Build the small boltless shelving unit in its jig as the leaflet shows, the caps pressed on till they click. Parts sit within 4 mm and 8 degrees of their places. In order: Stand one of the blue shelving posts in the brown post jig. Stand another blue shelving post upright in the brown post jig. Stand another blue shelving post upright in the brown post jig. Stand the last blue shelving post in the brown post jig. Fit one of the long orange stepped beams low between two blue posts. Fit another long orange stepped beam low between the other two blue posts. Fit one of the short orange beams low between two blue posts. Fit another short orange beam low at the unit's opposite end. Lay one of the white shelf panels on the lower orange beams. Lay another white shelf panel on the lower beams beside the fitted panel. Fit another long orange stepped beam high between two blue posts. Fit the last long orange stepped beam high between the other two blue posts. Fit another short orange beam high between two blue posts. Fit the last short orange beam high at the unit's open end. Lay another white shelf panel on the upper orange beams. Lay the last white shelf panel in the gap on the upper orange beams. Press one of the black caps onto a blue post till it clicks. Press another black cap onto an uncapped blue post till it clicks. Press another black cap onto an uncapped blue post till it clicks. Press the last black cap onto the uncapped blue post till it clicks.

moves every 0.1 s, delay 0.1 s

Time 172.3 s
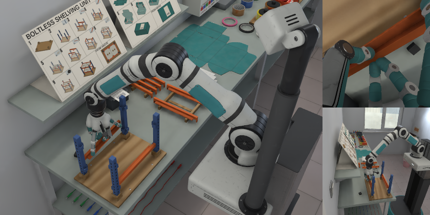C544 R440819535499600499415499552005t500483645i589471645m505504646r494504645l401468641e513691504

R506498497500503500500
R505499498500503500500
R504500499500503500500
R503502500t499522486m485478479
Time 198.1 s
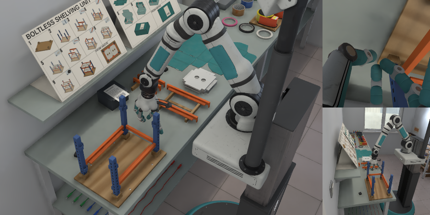C544 R488822571491600503403492478013t500486645i609464632m509512645r491512645l390464631e539672544

R508505544497534504500
R507505545497534504500r499501501
R507505545496534504500
R508506545496535503500
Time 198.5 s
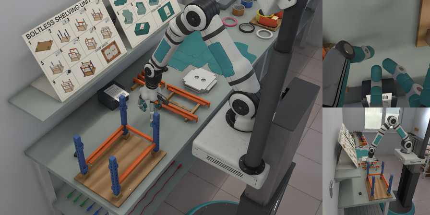C544 R491824590487599504405486529020t500482646i612464630m511514647r490515646l387464629e540676555

R508505545496535503500
R507505545496534504500
R507505544495534505500
R507505544495534504500
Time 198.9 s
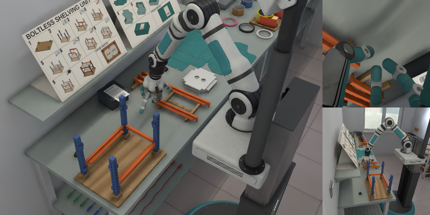C544 R493827610484599504433486573021t500481646i612464630m511515647r489515647l387464629e543682565

R507505545495534504500
R507506545494534504500
R507506545494534504500
R507505544494534504500
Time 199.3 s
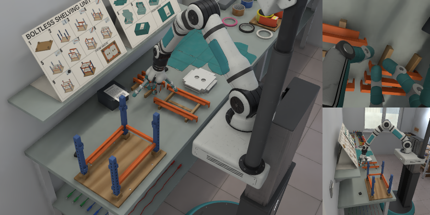C544 R496830630480598504478492597021t500481646i612464630m511515647r489515647l387464629e545691575

R507505544493534505500
R507506544493533505500
R507507544493533504500
R506508541493532504500
